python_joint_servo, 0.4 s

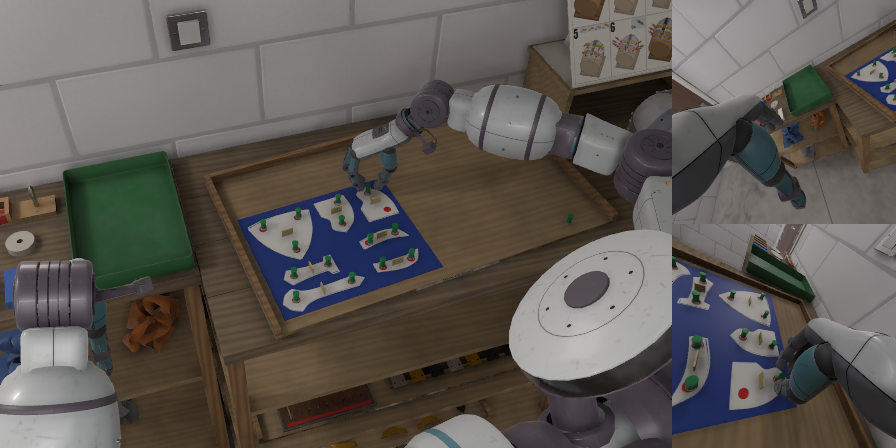R joints 129 38 -93 80 105 -52 -20, 897 -100 49, 2 3 -100, 54 84 3, 19, tips 21 38 153, 33 77 154, 9 77 154. L joints 43 86 34 111 88 -95 19, 561 562 310, 0 0 -100, -100 0 0, 119, tips 21 14 152, 30 -130 154, 6 -130 154. Torso joints 294. Base. Camera -179 544 1221, 61 -32 -72, -45 -89 1
right.servo_j([2.246, 0.670, -1.625, 1.396, 1.829, -0.909, -0.345])
right.gripper.move(0.019)
right.move_thumb(0.021, 0.038, 0.153)
right.move_index(0.033, 0.077, 0.154)
right.move_middle(0.009, 0.077, 0.154)
left.servo_j([0.756, 1.504, 0.588, 1.932, 1.543, -1.664, 0.325])
left.gripper.move(0.119)
left.move_thumb(0.021, 0.014, 0.152)
left.move_index(0.030, -0.130, 0.154)
left.move_middle(0.006, -0.130, 0.154)
torso.move(0.294)
base.move(0.000, 0.000, 0.000)

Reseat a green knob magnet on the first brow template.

right.servo_j([2.330, 0.712, -1.675, 1.562, 1.731, -0.882, -0.087])
right.gripper.move(0.021)
right.move_thumb(0.021, 0.037, 0.153)
right.move_index(0.033, 0.078, 0.154)
right.move_middle(0.009, 0.079, 0.154)
left.servo_j([0.756, 1.502, 0.588, 1.934, 1.542, -1.665, 0.326])
